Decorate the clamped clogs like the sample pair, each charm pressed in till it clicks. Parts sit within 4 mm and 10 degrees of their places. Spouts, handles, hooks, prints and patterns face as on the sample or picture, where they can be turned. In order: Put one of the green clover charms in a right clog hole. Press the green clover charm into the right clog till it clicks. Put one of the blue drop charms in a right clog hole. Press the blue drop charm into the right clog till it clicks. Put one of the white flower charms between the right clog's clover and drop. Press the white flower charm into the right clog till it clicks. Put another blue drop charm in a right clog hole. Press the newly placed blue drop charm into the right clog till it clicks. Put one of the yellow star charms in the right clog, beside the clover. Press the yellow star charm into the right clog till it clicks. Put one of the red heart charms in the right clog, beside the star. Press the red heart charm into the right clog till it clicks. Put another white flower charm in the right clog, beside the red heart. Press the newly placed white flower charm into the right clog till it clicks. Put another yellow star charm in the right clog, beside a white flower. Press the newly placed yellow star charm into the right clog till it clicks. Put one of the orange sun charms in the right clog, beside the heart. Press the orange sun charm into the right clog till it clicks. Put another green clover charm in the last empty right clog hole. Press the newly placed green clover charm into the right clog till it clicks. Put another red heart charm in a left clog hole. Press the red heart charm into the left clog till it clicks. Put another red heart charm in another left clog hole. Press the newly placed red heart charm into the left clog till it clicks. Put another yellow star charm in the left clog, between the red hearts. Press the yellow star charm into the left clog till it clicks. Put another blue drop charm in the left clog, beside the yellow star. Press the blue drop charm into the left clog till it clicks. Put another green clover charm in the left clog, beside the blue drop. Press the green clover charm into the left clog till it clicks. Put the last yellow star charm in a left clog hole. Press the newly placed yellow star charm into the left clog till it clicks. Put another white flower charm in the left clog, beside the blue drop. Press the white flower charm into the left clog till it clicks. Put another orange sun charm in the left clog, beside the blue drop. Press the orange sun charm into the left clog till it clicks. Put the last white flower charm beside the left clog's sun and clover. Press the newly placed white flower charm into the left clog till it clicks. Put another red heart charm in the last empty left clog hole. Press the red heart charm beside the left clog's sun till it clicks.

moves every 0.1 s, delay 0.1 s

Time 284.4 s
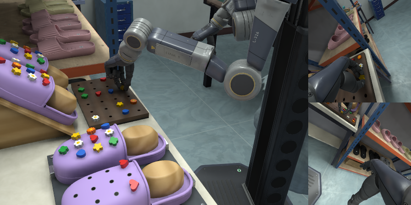C531 R549628561500600500400500491096t515488623i521606624m504606625r487607622l472604602e573574492 L475622482500600500560500420011t515467624i524440625m506440625r490460561l479461555e557592433

L502472493500490499500
L503470481501486499500r500499497l500500498
L504475464501485498500
L505481451500485498500
L505485447500485498500r499499498l500499499
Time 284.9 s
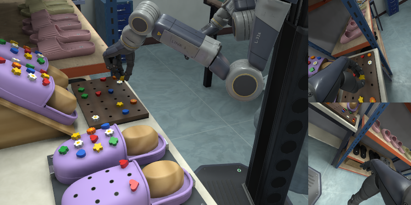C531 R550628561500600500400500491096t515488623i521606624m504606625r487607622l472604602e573574492 L476608468502600501578499437011t515467624i524440625m506440625r490459558l479461553e559592433

L505487447500485498500
L505488447500486497500
L505489447500486497500
L505489446499485498500t500491497r500498499l500499499
L505491446499485498500
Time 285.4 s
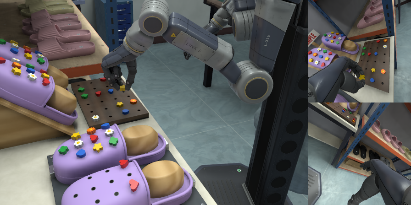C531 R549628561500600500400500491096t515488623i521606624m504606625r487607622l472604602e573574492 L479602441506600503591496459011t515467624i524440625m506440625r490459557l479460552e561593431

L505492446499485498500
L505492446499485498500
L505493446499485497500
L506494446499486497500
L506495447499486498500e492494483
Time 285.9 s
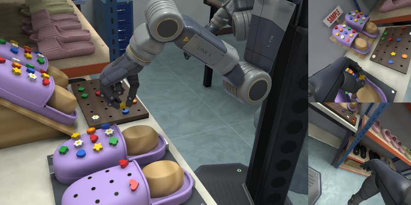C531 R550628561500600500400500491096t515488623i521606624m504606625r487607622l472604602e573574492 L481598411509599504599491486011t515467624i524441625m506440625r490457556l478459551e558591427

L505496447498485498500
L505496446498485498500
L506497446499485498500
L506499446498485498500
L506502450498485497500
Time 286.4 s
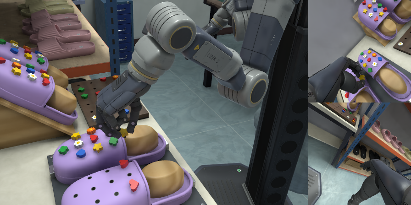C531 R549628561500600500400500491096t515488623i521606624m504606625r487607622l472604602e573574492 L484596377512599506598487518011t515467624i524441625m506440625r490457556l478459551e552587415

L506507457498485497500
L505511471498488498500
L504512489498492499500
L503509500499495500500
L502504502499498500500
